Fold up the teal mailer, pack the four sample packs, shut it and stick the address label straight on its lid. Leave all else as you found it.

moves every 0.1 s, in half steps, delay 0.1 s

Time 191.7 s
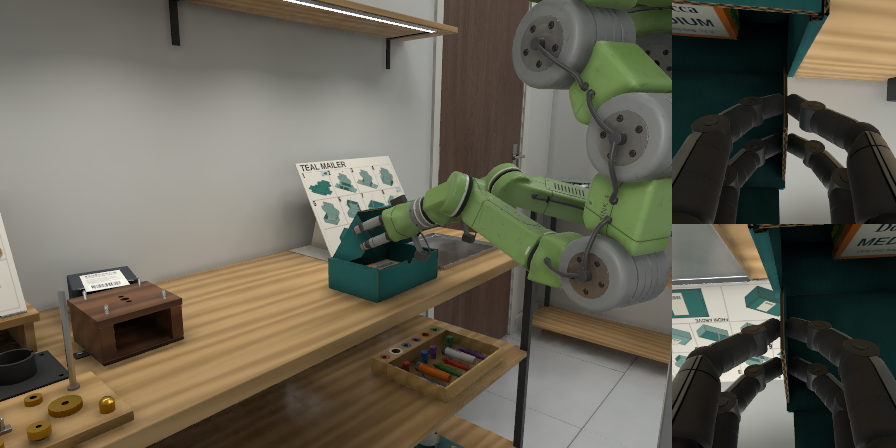C511 R549557541433539563431499427001t518492646i518508647m482510647r482493647e667540487 L514557502431540560435502424000t518507646i518495646m482495646r482507646e590543395

Rt500495500i500506500m500505500r500494500 L502504498
Rt500488500i500511501m500511500r500486500
Rt500486500i500510501r500485500
Rt500491500m500507500r500491500
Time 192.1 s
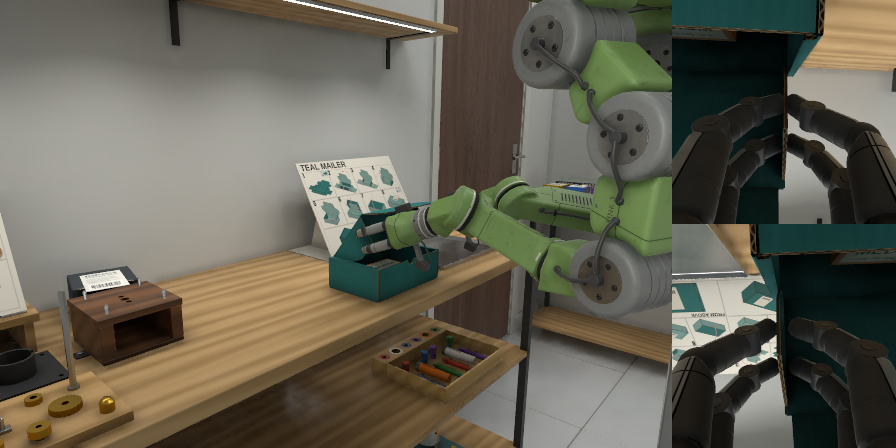C511 R549558540431536563432499427017t518483646i518516646m482516646r482484646e668540487 L514558502430536562434501425000t518507646i518495646m482495646r482507646e590543394

Rt500498500i500504500r500497500
Ri500502500
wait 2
R500500500
hold
R500500500
hold
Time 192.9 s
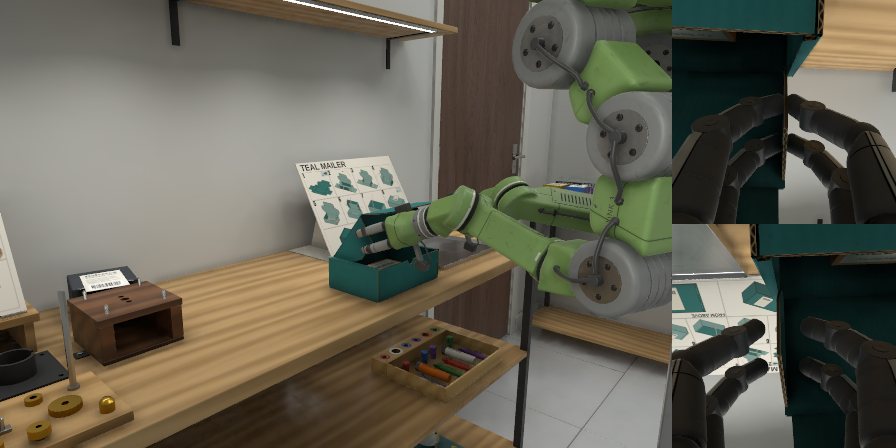C511 R549558540431536563432499427027t518478646i518521647m482521646r482478646e667540487 L514558502430536562434501425000t518507646i518495646m482495646r482507646e590543394

hold
R509496494
R519492485
R531486477 Lt500469478i500540467m500544463r500459467
R541486477500502498500
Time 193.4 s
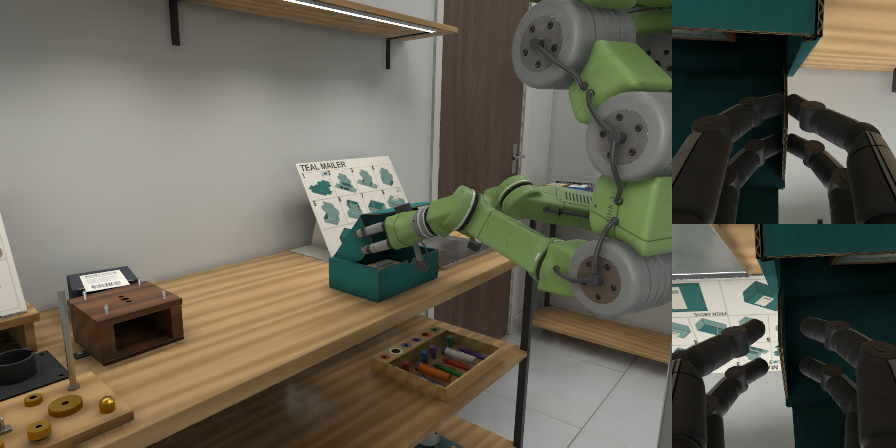C511 R552557538431536563432499427027t518478646i518521647m482521646r482478646e671539487 L514558502431536562434501425000t518507646i518495646m482495646r482507646e590543394

R557490513495504493500e538498483 Le500498500
R567494554486508489500t500497500i500504500m500505500r500497500e521506455 Le500496500
R561488567475514493500t500494500i500507500m500507500r500494500 L500500498
R544478557465520501500
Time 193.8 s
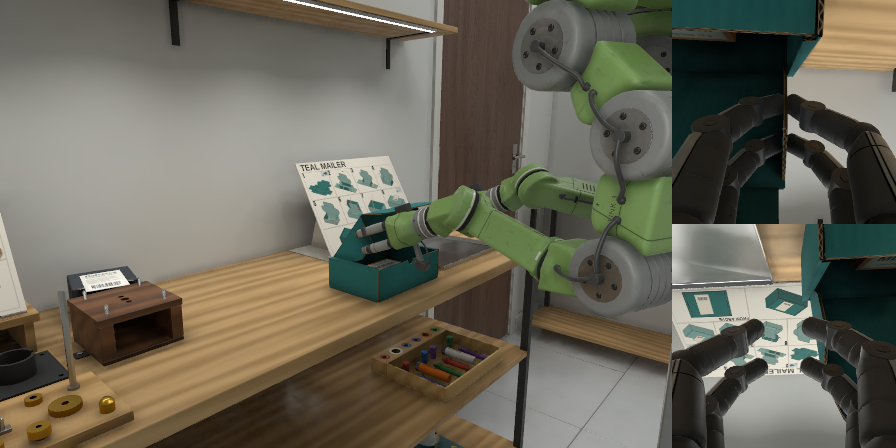C511 R566554547438548562427493433035t518474646i518525647m482525646r482475646e676538480 L514558502430536562434501425000t518506645i518495646m482495646r482507646e590543394

R516468534455528512500
R491462513447534520500
R481458503447536522500
R480456500447538522500
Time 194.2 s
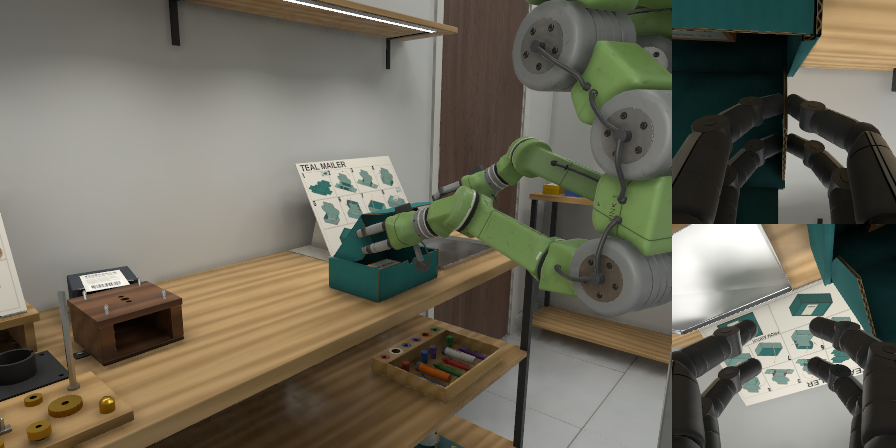C511 R566548550444560557418464456039t518472646i518528647m482527646r482472646e665537481 L514558502430536562434501425000t518506645i518495646m482495646r482507646e590543394

R480458498447542522500
R480456498449544521500
R480456498450544519500
R480456498450546517500
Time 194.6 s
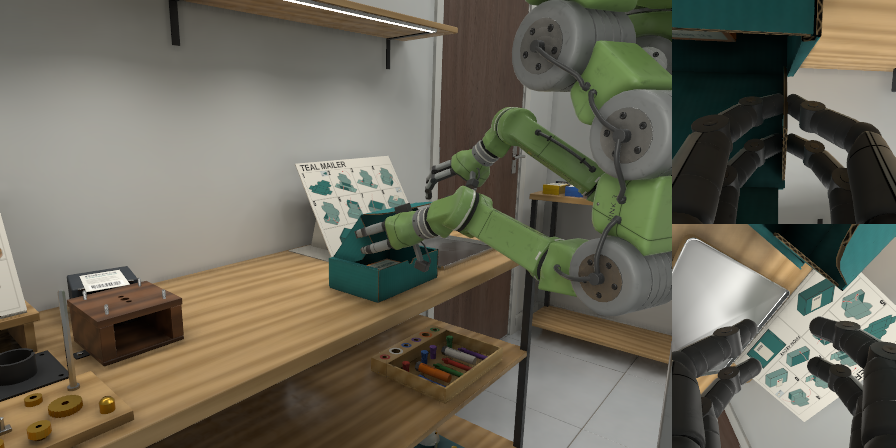C511 R562539549450571549418442501040t518472646i518528647m482528646r482472646e652532487 L514558502430536562434501425000t518506645i518495646m482495646r482507646e590543394

R480458498452548515500
R475460493455548514500
R458468474456544506500
R442478452462536497500
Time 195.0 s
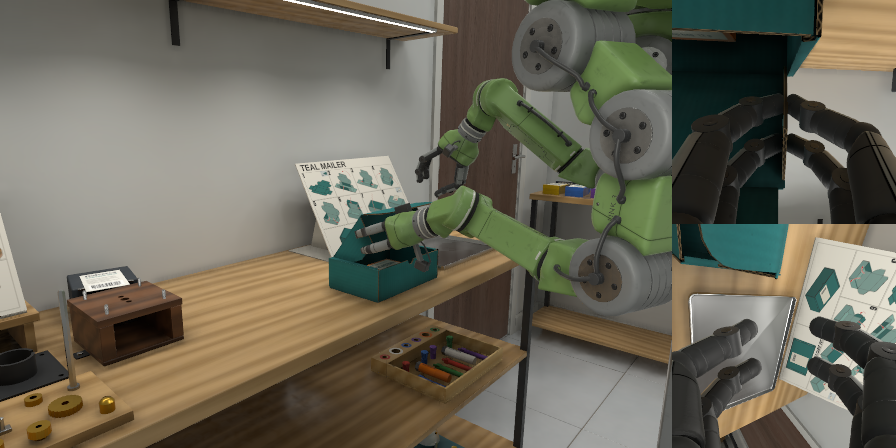C511 R554531545460584537433446551040t518472646i518528647m482528646r482472646e639522494 L514558502430536562434501425000t518506645i518495646m482495646r482507646e590543394

R431490434471520490500
R425502425480508486500
R422508420483502482500
R426510421483500482500
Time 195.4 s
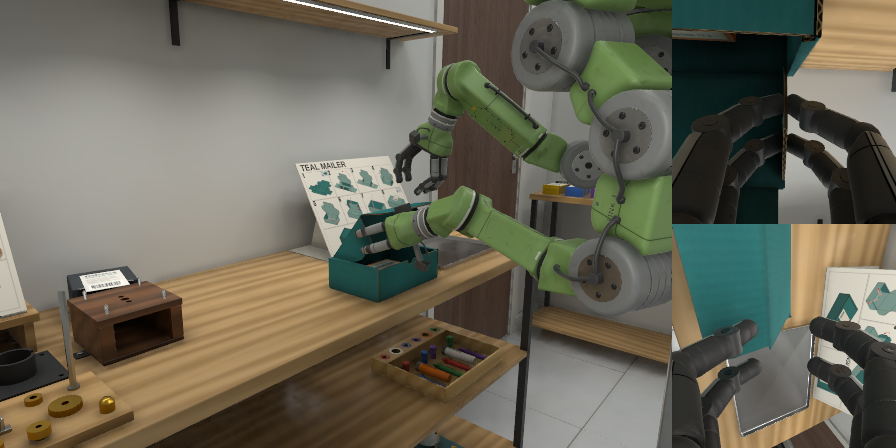C511 R540532531471592528432460562040t518472646i518528647m482528646r482472646e621515497 L514558502430536562434501425000t518506645i518495646m482495646r482507646e590543394

R445520437483498482500
R467532457483498482500 Lt500476485i500532478m500536474r500467478
R488532479484500487500 Lt500491496i500512494m500514493r500487494
R500524492489500492500 Lt500501500i500500501m500500501r500501500
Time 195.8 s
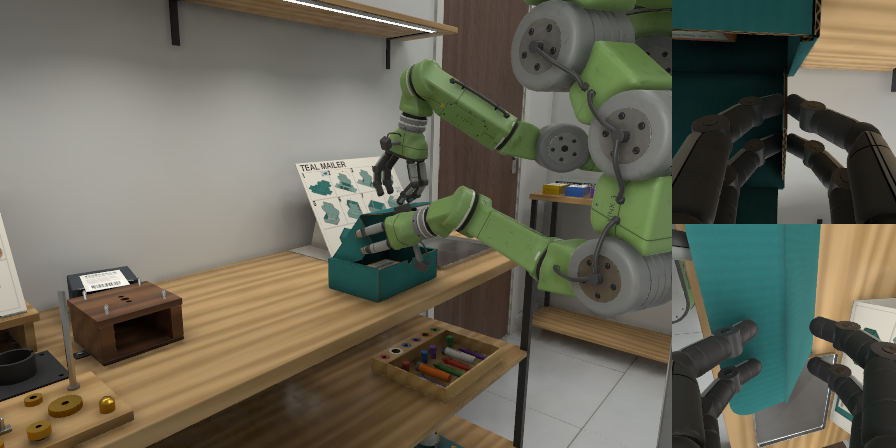C511 R531537521483597517428476565040t518472646i518528647m482528646r482472646e611508497 L514558502430536562434501425000t518507646i518494646m482494646r482507646e590543394

R504514499494500497500 Lt500501500i500499500m500499500r500501500
Rt500499501 Lt500501500i500499500m500499500r500501500
Lt500501499i500498499m500498499r500501499
Rt501498501 Lt500505499i500493499m500493499r500505499
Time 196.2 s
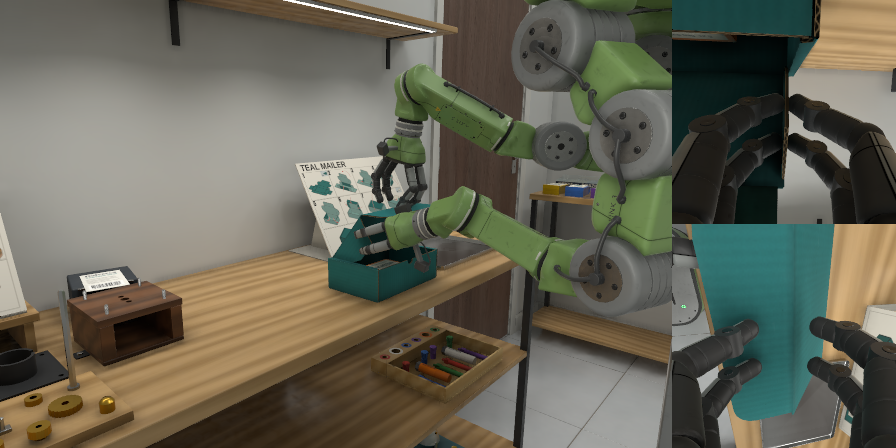C511 R532539521485598514428479566039t518473646i518528647m482528646r482472646e611508498 L514558502430536562434501425002t518510646i518492646m482492647r482510647e590543393

Lt500513499i500487500m500485499r500513499
L504498499t500514500m500488500r500511500
Rt500498501 L509494494t500508501
L517492485t500500501r500502501
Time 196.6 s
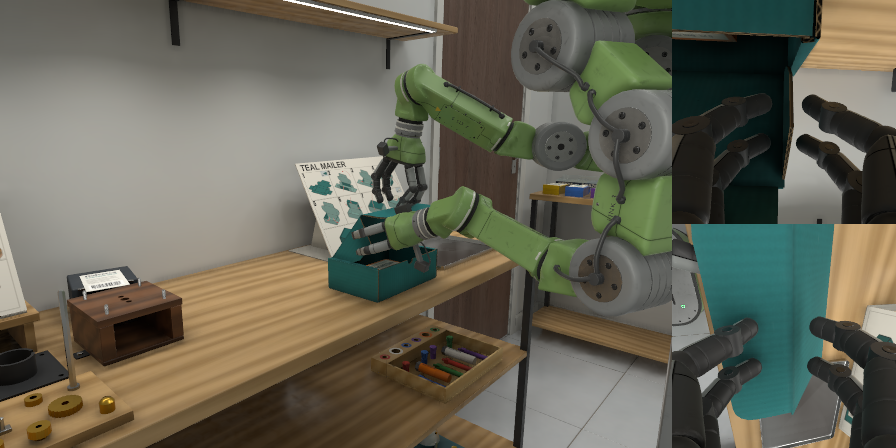C511 R532539521485598514428479566039t519473647i518528647m482528646r482472646e611508498 L514558501430536562434501425027t518524646i518480646m482480646r482521646e590542393

L525488474
Rt500498500 L527484464500498500500
L491484449495490493500
L448486441492480488500t500503500i500496500m500497500r500503500
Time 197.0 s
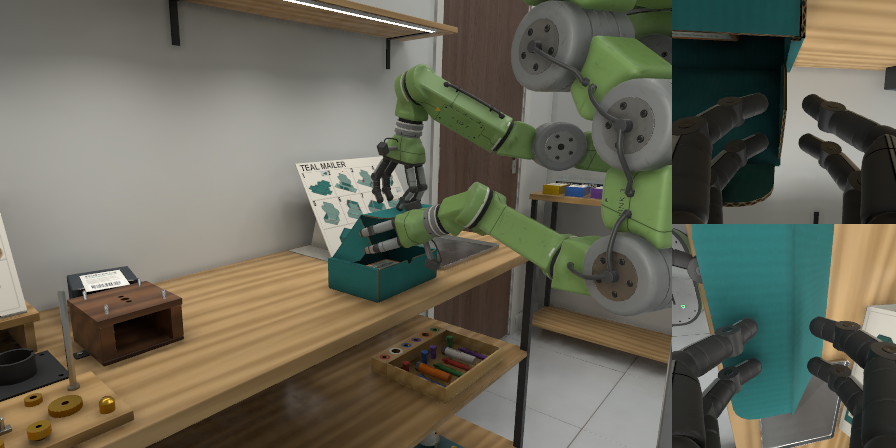C511 R532539521485598514428479566040t519472647i518528647m482528646r482472646e611508498 L515555492429540558437502422026t518521646i518479646m482479646r482521647e593539387

Rt500498500e500498500 L416488447487476481500t500507500i500493500m500493500r500507500e523508561
Re487530504 L403492465487480473500m500493500e505510548
L405502506486498459500e448512624
L414510545486516446500i500498500m500498500e394510641
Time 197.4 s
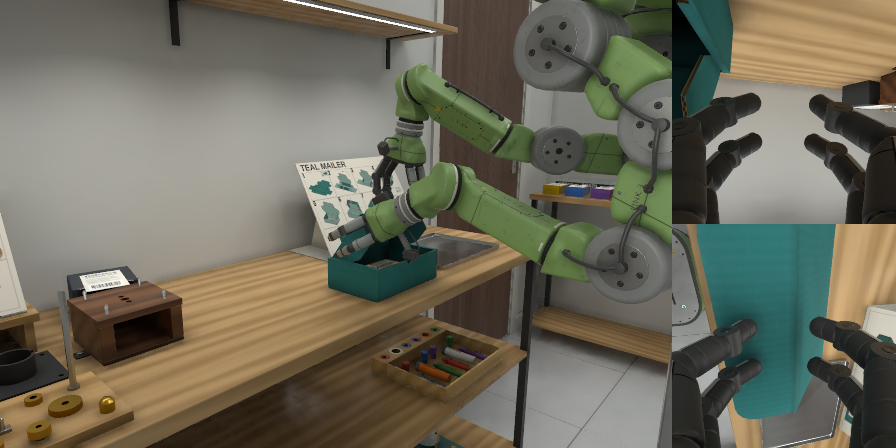C511 R532539521484598514428479566041t519471646i518528647m482528646r482472646e609512498 L498556487433557547446506416039t518528646i518473646m482472646r482527647e592540405

R500500500t499498501 L431514560489528441500
L445524553490530437500
Rt499500500 L457532545488530437500
L462532540487530439500
